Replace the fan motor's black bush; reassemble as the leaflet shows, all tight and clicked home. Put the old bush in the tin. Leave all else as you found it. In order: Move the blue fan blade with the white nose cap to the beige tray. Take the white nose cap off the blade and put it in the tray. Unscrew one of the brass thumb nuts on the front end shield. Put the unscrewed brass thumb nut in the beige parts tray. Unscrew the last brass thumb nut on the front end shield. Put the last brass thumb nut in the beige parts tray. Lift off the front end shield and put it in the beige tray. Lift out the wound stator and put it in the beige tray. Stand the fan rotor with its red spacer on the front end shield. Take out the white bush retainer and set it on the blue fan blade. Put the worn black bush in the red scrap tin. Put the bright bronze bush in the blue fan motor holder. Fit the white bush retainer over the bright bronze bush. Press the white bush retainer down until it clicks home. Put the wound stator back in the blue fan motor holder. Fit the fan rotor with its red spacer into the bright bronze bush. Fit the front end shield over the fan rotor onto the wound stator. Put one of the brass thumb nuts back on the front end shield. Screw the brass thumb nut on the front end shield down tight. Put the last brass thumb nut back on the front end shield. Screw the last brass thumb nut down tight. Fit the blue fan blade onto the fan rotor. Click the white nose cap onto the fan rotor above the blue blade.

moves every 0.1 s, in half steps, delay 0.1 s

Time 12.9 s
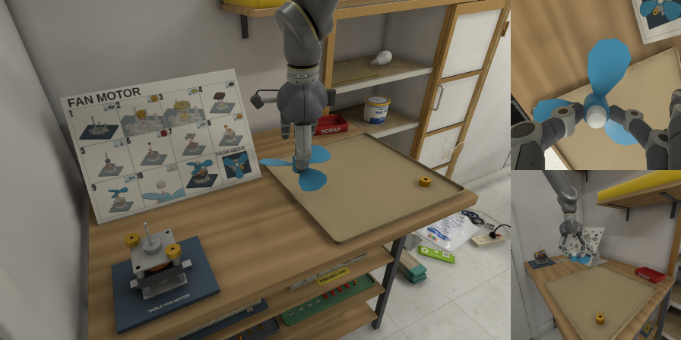C533 R526594406501600503507497600029t500473675i530606672m500526677r470606672e555450346

R579528563502506500500
R581528564502506500500
R581530564500506500500
R579532561500506500500
R572532556
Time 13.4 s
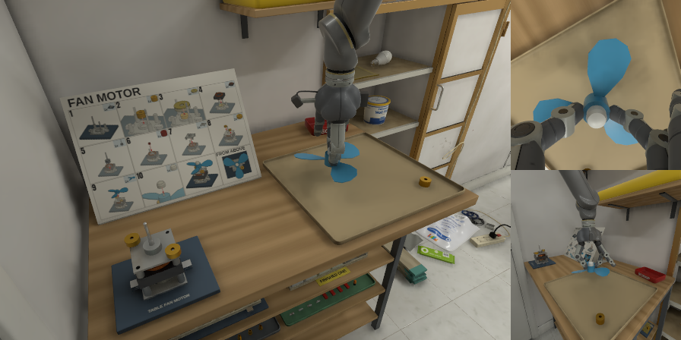C533 R548602423501600503512497599029t500473675i530606672m500526677r470606672e566458360

R565530551502504498500
R554528543500504498500
R541528533500504500500
R525528520
R513526510
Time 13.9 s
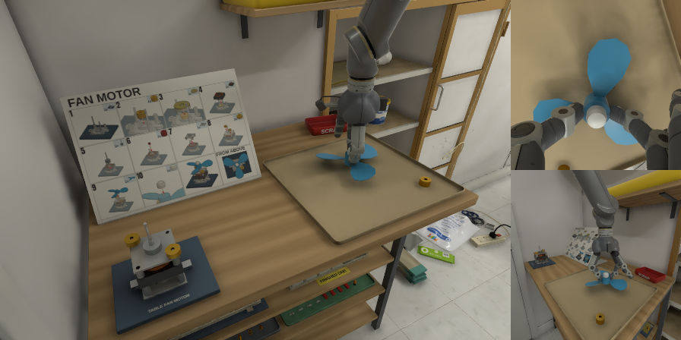C533 R562611434502600503515497599029t500473675i530606672m500526677r470606672e573467368

R502520502
R500512500
R500504500
R500500500
hold
hold
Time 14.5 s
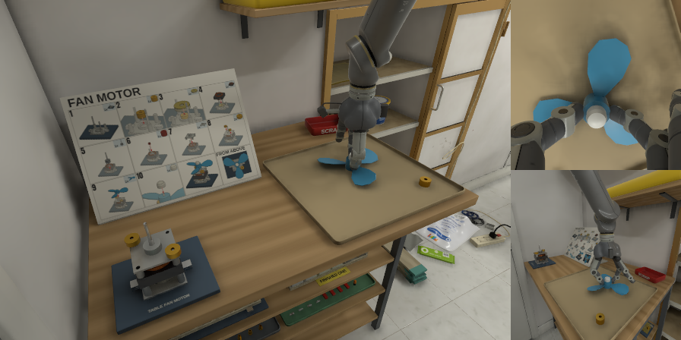C533 R562614434502600503515497599029t500473675i530606672m500526677r470606672e572469369

Rt500517494i500501499m500474490r500501499
R500498500500502500500t500499500i500501500m500499500r500501500
R500496500t500498500m500501500
R500492500t500497500i500502499m500502500r500502499
R502482500502498500500t500497500m500503500
R502470500t500492500i500506496m500507500r500506496
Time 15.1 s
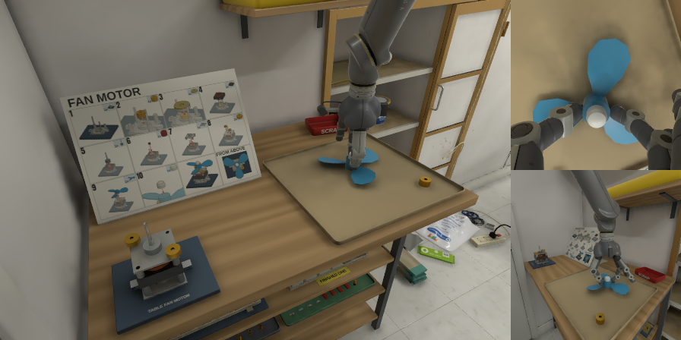C533 R562612434502600504515496599036t500470675i530607671m500529678r470607671e573467369

R502460498502500500500t500491500i500511492m500508500r500511492
R502460498504500501500i500513490r500513490
R502470498i500512490r500512490
R500482500502500500500i500508493r500508493
Ri500506495r500506495
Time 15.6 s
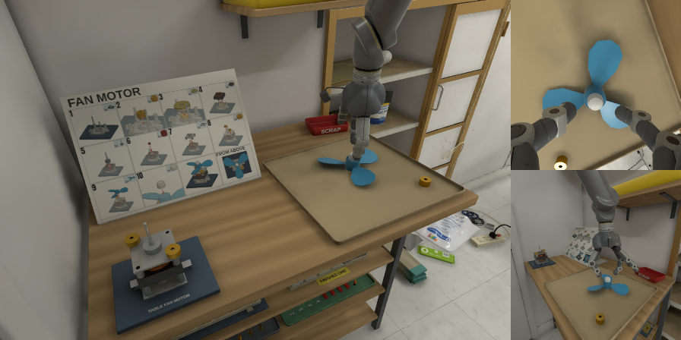C533 R562603434501600507515493599052t500461675i530621660m500537678r470621660e574460365

hold
hold
R502506500t500504500m500495500
R502514500
R500522500
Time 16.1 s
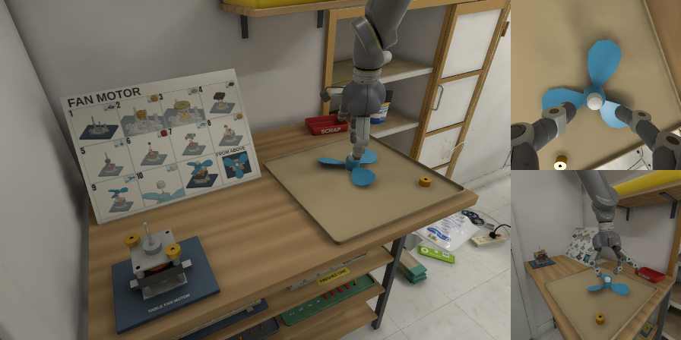C533 R563605434501600507515493599048t500463675i530625657m500534678r470625657e573461366

R500524502t500504500m500495500
R500522502t500504500m500495500
R500516500t500504500
R500508500t500504500m500496500
Rt500504500m500496500
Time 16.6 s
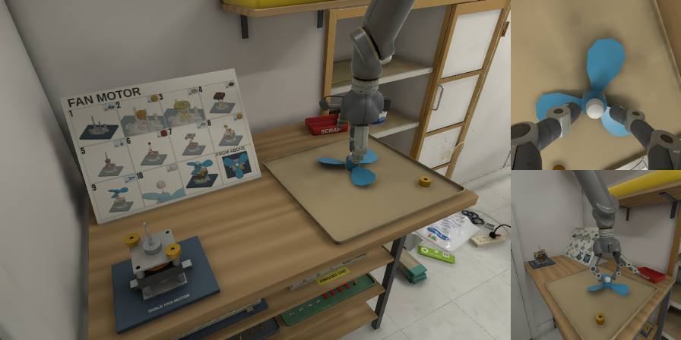C533 R562610435501600507515493599037t500468675i530624657m500528678r470624657e573465368

Rt500504500m500496500
Rt500504500m500496500
Rt500504500m500496500
Rt500504500m500496500
Rt500504500m500496500
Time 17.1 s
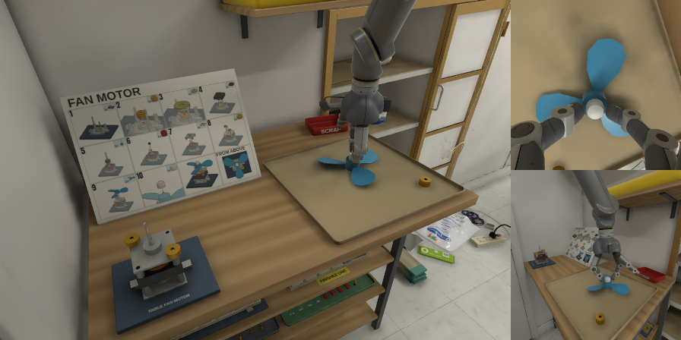C533 R562610434501600507515493599025t500473675i530624657m500522678r470624657e573465368

Rt500504500m500496500
Rt500504500m500496500
Rt500501500m500496499
Rt500506498i500497502m500488496r500497502
Rt500511496i500493506m500481492r500493506
R500498500t500513495i500492507m500479491r500492507
R500494500t500515495i500492506m500479491r500492506
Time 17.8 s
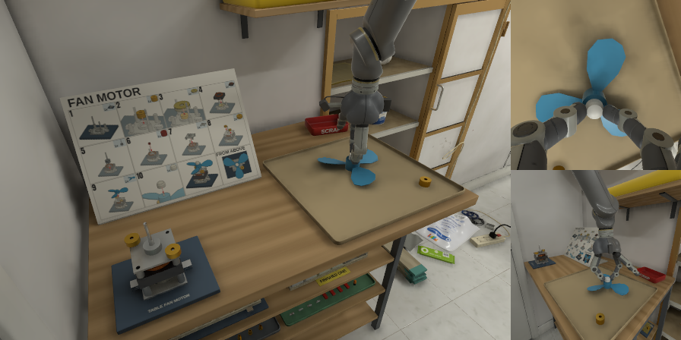C533 R562610434501600507515493599019t500476675i530620661m500518677r470620661e573464368

R498488498i500492506m500480492r500492506
R494480487500498500500i500492506r500492506
R486476473500494500500t500514495i500492505r500492505
R473480451500492500500i500492505r500492505
R460486433500490500500i500496502r500496502
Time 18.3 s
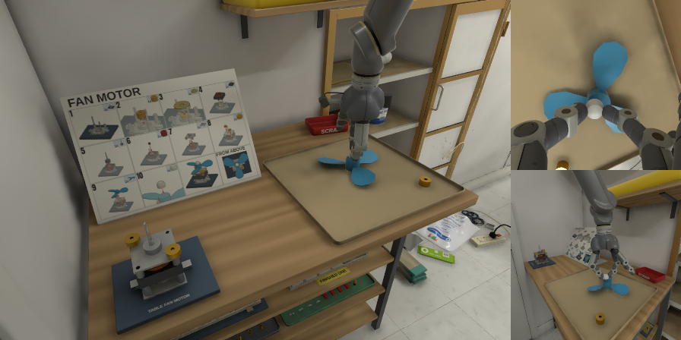C533 R560605430501600507512493599018t500477675i530608670m500518677r470608670e572458364

R453494415498488500500i500495503r500495503
R448500407498488500500i500495503r500495503
R446508404500486500500
R446512406500486498500
R449518411498488498500
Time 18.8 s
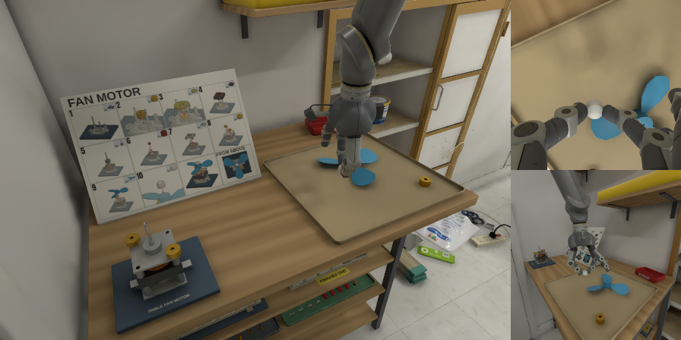C533 R546605406500600507500493600018t500477675i530601674m500518677r470601674e562451353

R452522417498488500500
R461526429498488500500
R470530445500492500500
R481532467500494500500
R492532485
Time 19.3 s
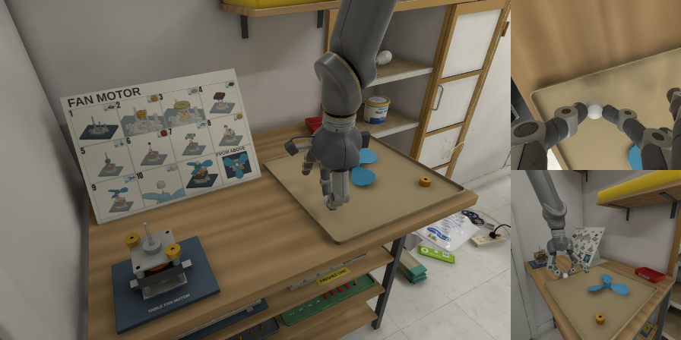C533 R535612387500600507490493599018t500477675i530601674m500518677r470601674e553453347

R497524495
R500516498
hold
hold
hold
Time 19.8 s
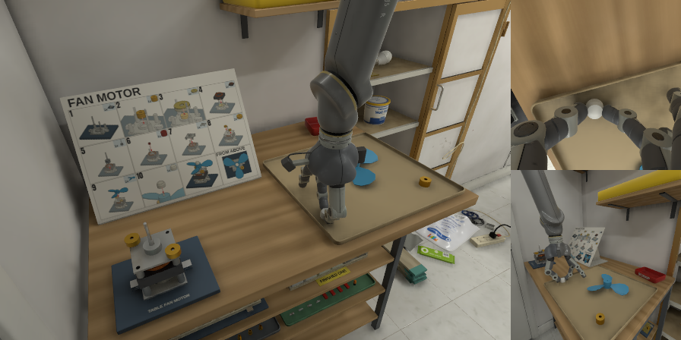C533 R534617386500600507489494599018t500477675i530601674m500518677r470601674e552456348

Rt500507498m500489497
Rt500499500m500499500
R500496500t500498500m500501500
R500492500t500497500m500502499
R498482500t500497499m500503499
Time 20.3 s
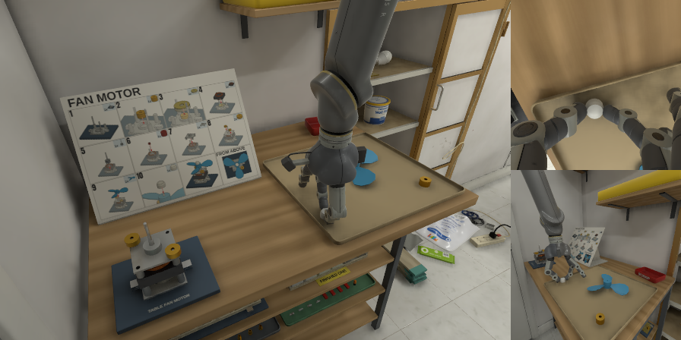C533 R534616386500600507489494599021t500475676i530601674m500520678r470601674e552456348

R494472497500504500500t500492500i500507496m500510500r500507496
R482466489500514500500t500484500i500514491m500518500r500514491
R467462480500522500500i500514491m500518501r500514491
R450458472498528500500i500513491r500513491
R435456463498534500500i500511491m500506500r500511491
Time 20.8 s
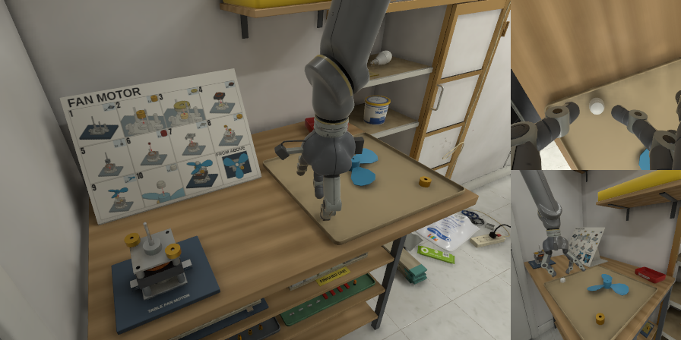C533 R529608383500600506502494600052t500461676i530613666m500537678r470613666e549449338

R430456458498536500500t500497500i500509492r500509492
R428458456498536500500
R426460458498536500500i500503497r500503497
R426462458498536500500i500506495
R424464455498538502500r500503497
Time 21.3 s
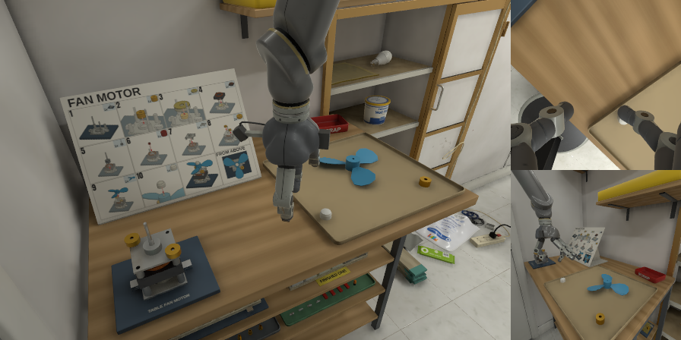C533 R509596371502600504536496593059t500458676i530618663m500540678r470618663e539446319

R424466455498536502500r500503497
R426468456498536502500
R424468455498536502500r500505496
R422468455498536500500
R424468455498536500500
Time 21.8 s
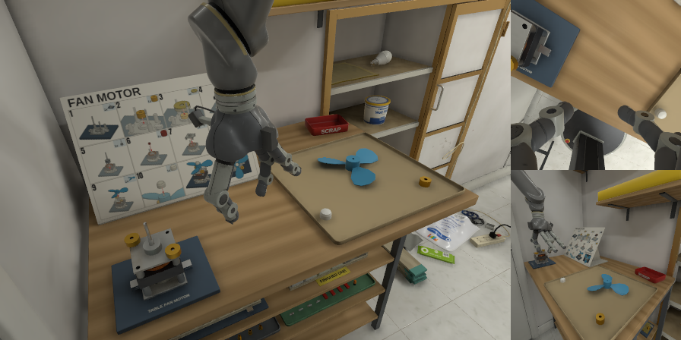C533 R488586359501600501567498574060t500458676i530624657m500540678r470617664e533448303

R424472455500536502500r500505496
R426476458500534502500r500505496
R433480461500530502500
R443486466500526502500
R454494472500522502500
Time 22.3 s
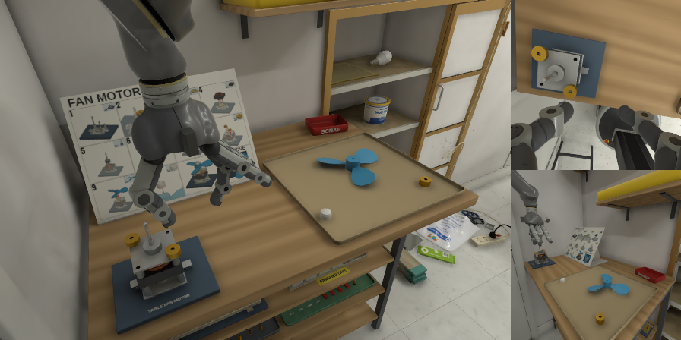C533 R468579348501600501588499548060t500458676i530624657m500541678r470624658e527454293

R465500480500518502500
R480506489500510502500
R491508494500506502500
hold
R500502500
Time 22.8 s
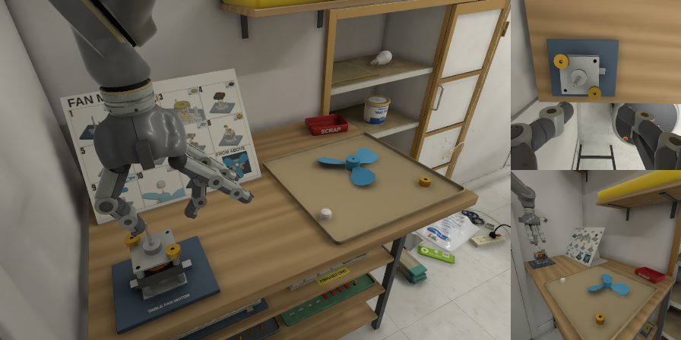C533 R461580343500600500593500537060t500457676i530624657m500540678r470625657e525458291

hold
R500500500
R500500500t500504500m500496500
R500508500t500512500m500488500
R500520500
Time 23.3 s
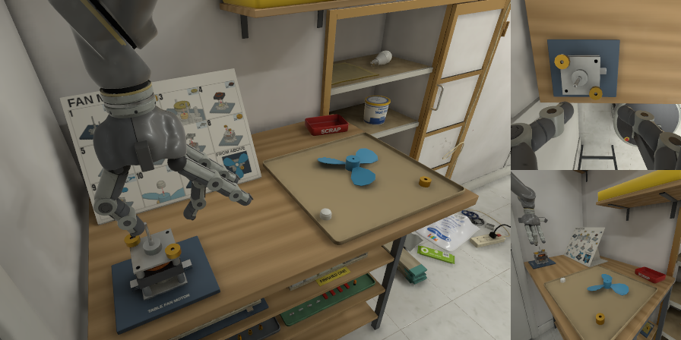C533 R461581343500600500593500537053t500460676i530624657m500537678r470625657e525458291

R500534500t500512500m500488500
R500546500t500512500m500488500
R500550500t500511500m500489500
R502548500t500504499i500499500m500493498r500498501
R502536500t500502500i500500499m500497500r500500499
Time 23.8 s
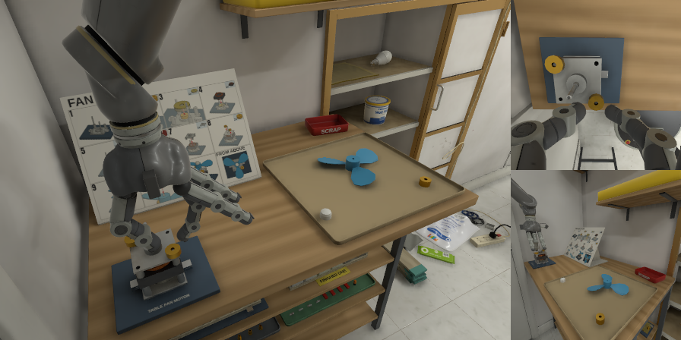C533 R461593344500600500593500537020t500476676i530624658m500520678r470624657e522465293

R500524500t500502500i500500499m500496499r500499500
R500512500t500508498i500496503m500488497r500497503
Rt500504499i500497503m500493498r500498503
Rr500497503
Ri500497503r500493506
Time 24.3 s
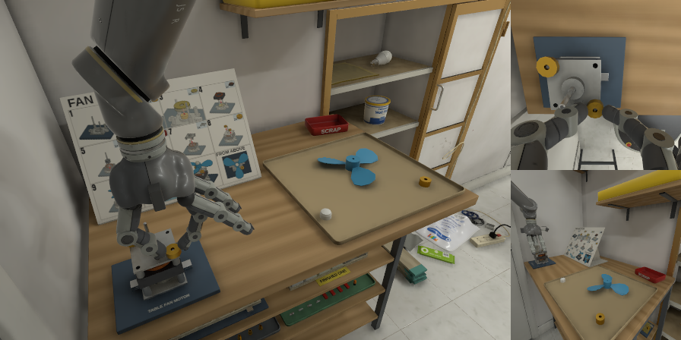C533 R461595344500600500593500537018t500477675i530621660m500519677r470622660e521467293

Ri500495504r500496504
Ri500495504r500495504
Ri500496503r500499501
Rr500501499
hold
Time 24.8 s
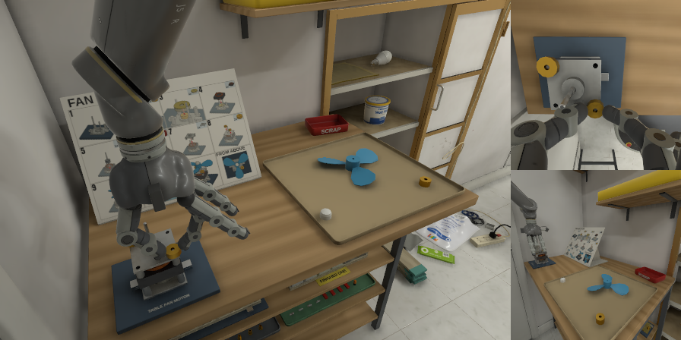C533 R461596344500600500593500537019t500477675i530616664m500519677r470614666e521467293

hold
hold
R498506500500492500500e498504498
R498506500500454500500e502498512
R500506500500412500500
R500506500498394500500
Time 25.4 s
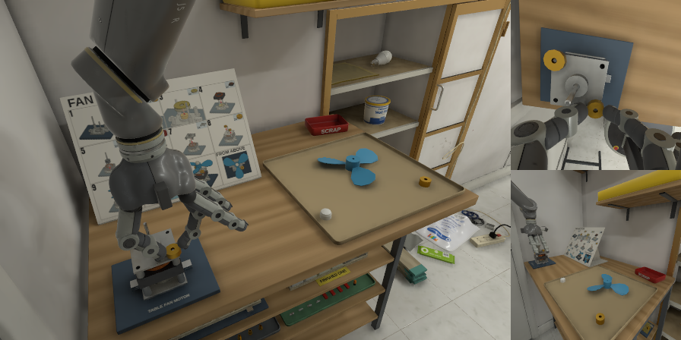C533 R461596344500600501581500558019t500477675i530615664m500519677r470616665e522466294

R500506500498392500500
R500506498500390500500
R500506498500392500500
R500506498498392500500
R500506498498398500500
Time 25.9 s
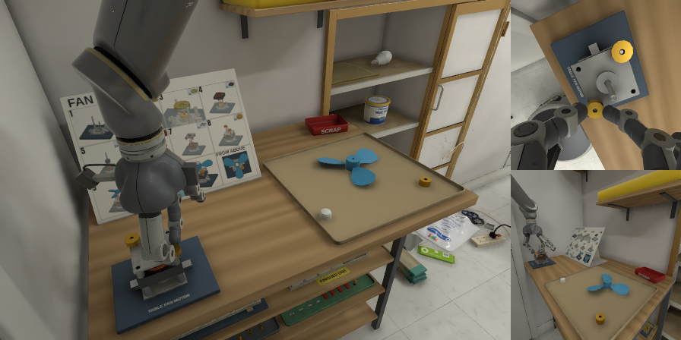C533 R461596344500600500482500598019t500477675i530615664m500519677r470615665e526462307

R500506498500436500500
hold
hold
R502506498
Rt500503499m500496499r500503498
Rt500501500m500499500r500501499
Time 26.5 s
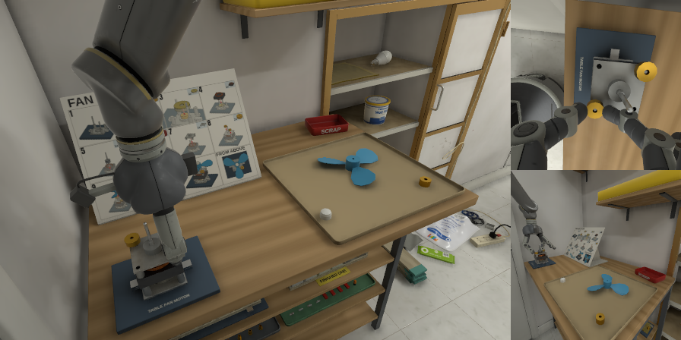C533 R461596344499600500455500589019t500477675i530615664m500519677r470616665e527461310

Rt500499500m500501500r500499500
R502506498500502498500t500497500m500502500r500499501
R502506498500510498500m500502500r500498502
R500504498498548500500r500501500
R500500500500586500500
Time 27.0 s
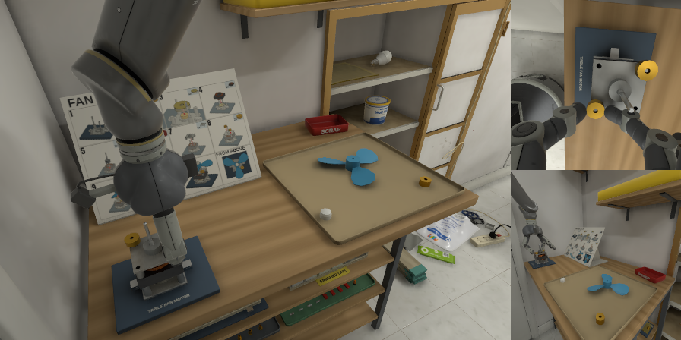C533 R461596344500600500463500593025t500474675i530615664m500522677r470615665e526462309

R502498500500602500500
R500500498500606500500
R500500500500606500500r500501499
R498500500500606500500m500499500
R500500500500604500500e487518453
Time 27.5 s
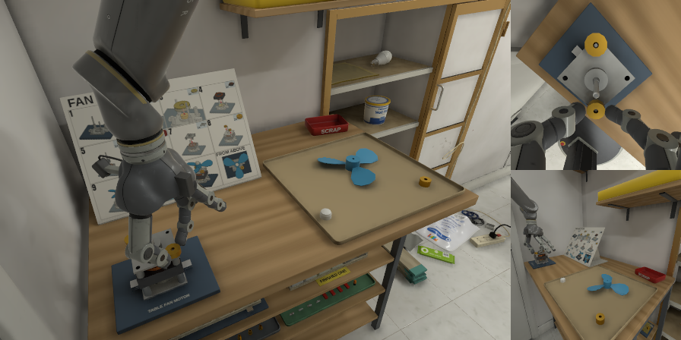C533 R461596344500600499558500582025t500474675i530615664m500523677r470613666e523465299

R500500500502596500500
R500498500502560500500
hold
hold
R500500500m500498499
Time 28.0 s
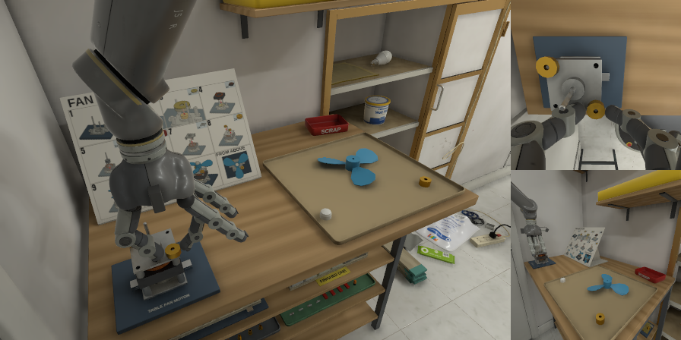C533 R461596344500600500593500537025t500474675i530615664m500523677r470612668e521468292

Rt500503501i500509492m500497501r500513489
Rt500504501m500502501
R500500502500498500500
Rt500503499i500503498m500495499
R502500502500496500500t500509496i500499501m500483494r500502498
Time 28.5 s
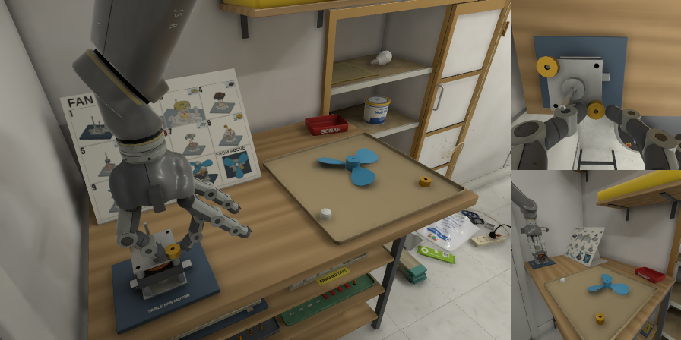C533 R460596344500600500593500538024t500476676i530624657m500524678r470620661e521468292

Rt500516493i500496504m500473489r500498502
R502498500500490500500t500518492i500493506m500472487r500494505
R500498500500454500500t500519493i500492506m500472488r500493505
R500500500500414500500i500492506r500492506
R500500500500398500500t500518493i500492506
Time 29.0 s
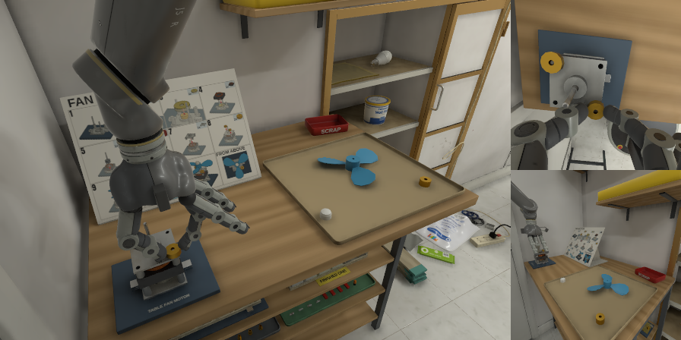C533 R461596344500600500579500561019t500478675i530617663m500520677r470613666e522466296

R502498500500396500500i500492505r500494504
R502498500500396500500i500492505r500497502
R502500500500396500500i500492505
R502500500500394500500i500492505r500498501
R502500502500402500500i500492505
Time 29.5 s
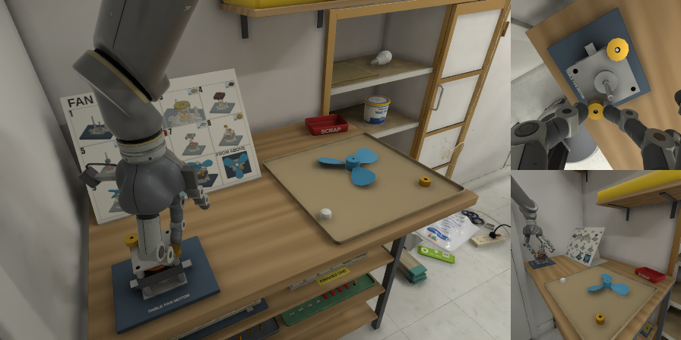C533 R461596344500600500490500600019t500478675i530606671m500520677r470608670e526462307

R502500502500442500500i500491504
R500500502500482500500i500493503r500497501
hold
Ri500498501r500496502
Rt500514495m500479492r500497502
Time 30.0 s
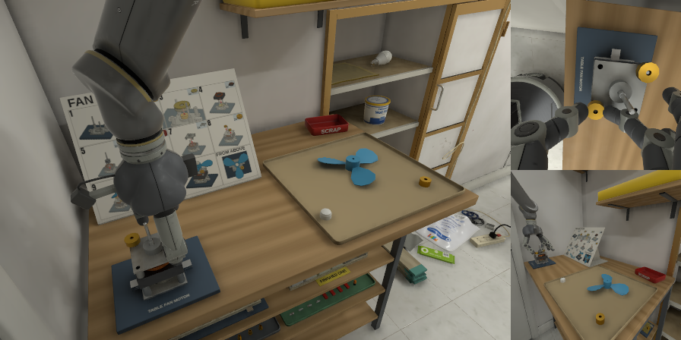C533 R461596344500600500455500589019t500478675i530595676m500520677r470603673e527461310

Rt500505499i500501500m500493498r500500501
R502500500500510500500t500499500m500501500r500502499
R502500500500548500500t500498500m500502500
R502500500500588500500t500497500m500503500
R500500500500604500500
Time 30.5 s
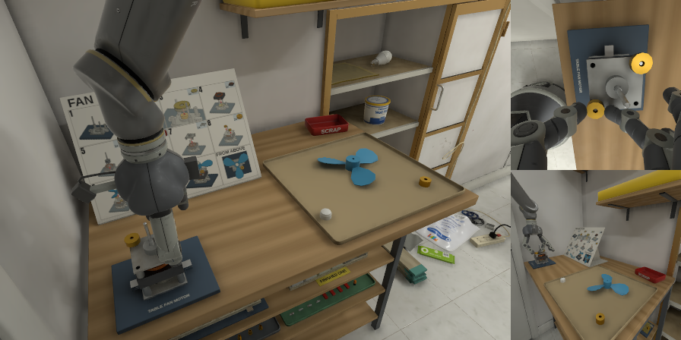C533 R461596344500600500489500599024t500475676i530596676m500522678r470603673e525462306

R498500500500606500500i500499500
R498500500500606500500t500500499
R500500500500606500500
R500500500500606500500
R500500500500598500500i500512494r500509494
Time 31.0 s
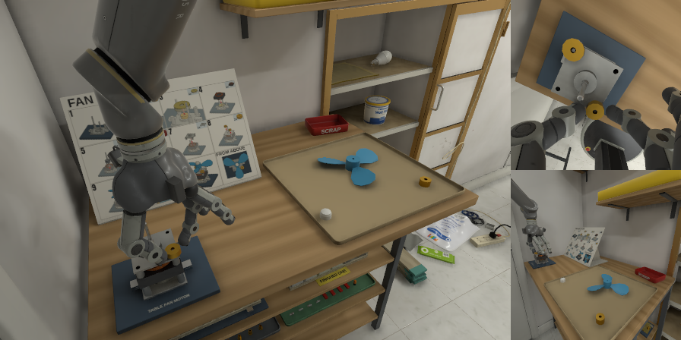C533 R461596344500600500580500560026t500474675i530595676m500524678r470604672e522466296

R500500500500560500500
Rt500499501i500517490m500501500r500512492
Ri500515490r500511492
Ri500514490r500510492
Rt500503500i500513490m500496500r500509492
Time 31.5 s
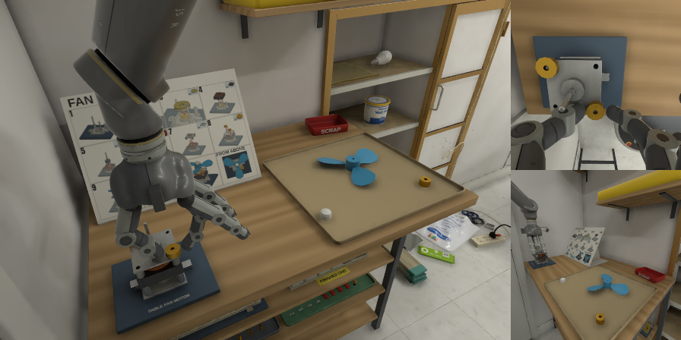C533 R461596344500600499593500537028t500473676i530614665m500524678r470617663e521467293

Rt500505500m500495500r500506495
R500498500502498500500t500505500
Rt500501500m500499500
R500500500500490500500t500505498i500498502m500491497r500497502
R502500500500452500500t500510496i500493506m500483493r500494505
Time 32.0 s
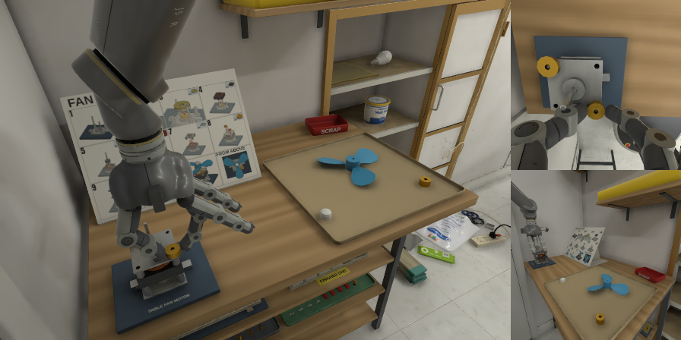C533 R461596344500600500591500541022t500476676i530624657m500522678r470624657e521467293

R502500500500414500500t500513495m500478491r500493506
R500500500500398500500i500492506r500492506
R500498500500394500500t500514495i500492506m500479492r500492506
R500498500500394500500i500492506r500492506
R502498500498394500500i500492505r500492505
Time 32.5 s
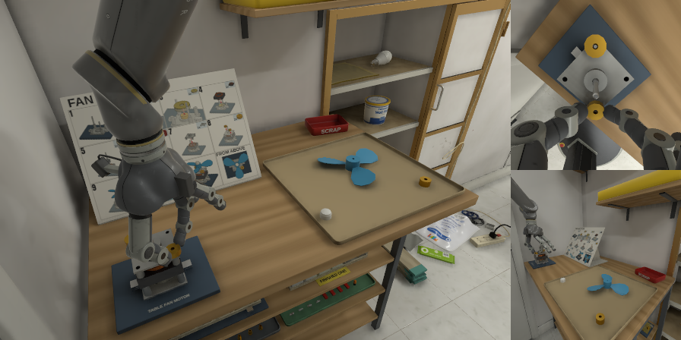C533 R461596344500600500521500598019t500477675i530613666m500520678r470613666e524463303

R502498500500394500500i500492505r500492505
R500500500500402500500i500492505r500492505
R500500500500442500500i500492505r500492505
R502500500500482500500i500492505r500492505
hold
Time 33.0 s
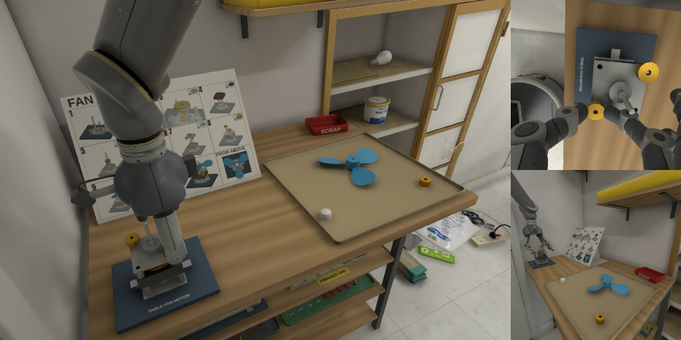C533 R461596344500600500454500589019t500478675i530601674m500520678r470601674e527461310

hold
hold
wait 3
Rt500507498m500489496
R502500502500510500500t500501500m500499500
R502500502500548500500t500498500m500501500e492506476
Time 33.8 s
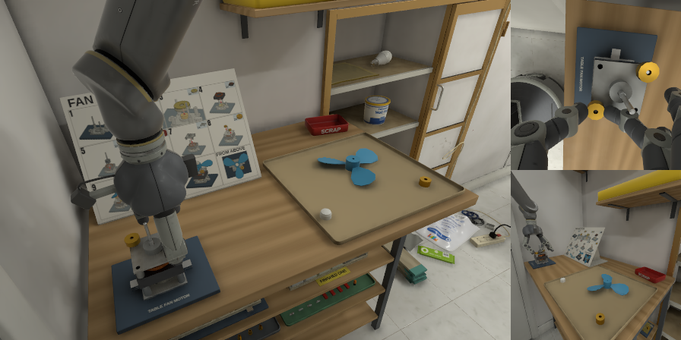C533 R461596344500600500458500591020t500477676i530598675m500521678r470598675e527461310

R502500500500586500500t500497500m500503500
R500500500500604500500
R500500500500606500500
R500500500500606500500m500501500
R500498500500606500500t500499499
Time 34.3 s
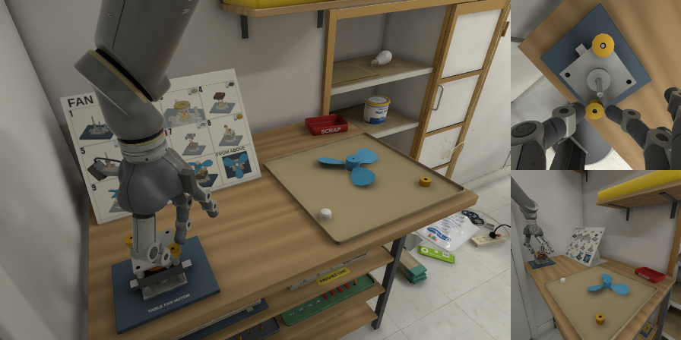C533 R461596344500600500549500587026t500474676i530598676m500523678r470598676e523464300

R500500500500606500500
R500500500500598500500
R500500500502560500500
R500500500t500501501i500508496m500501500r500508496
Rt500500501i500515491r500515491
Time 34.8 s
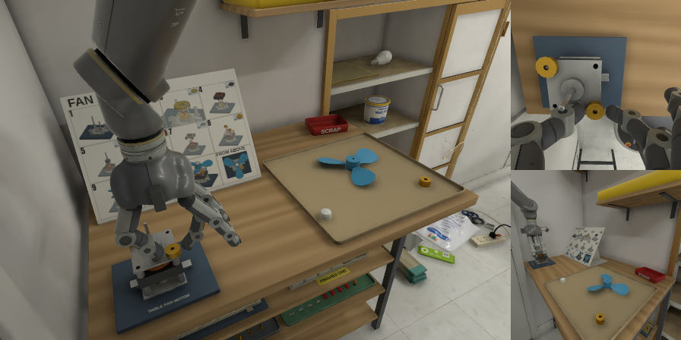C533 R461596344500600500593500537027t500473675i530600675m500524678r470600675e521467293

Ri500514491r500518488
Rt500503500i500520485m500496500r500520485
Rt500505500m500495500
R500500500500498500500
Rt500501500m500499500
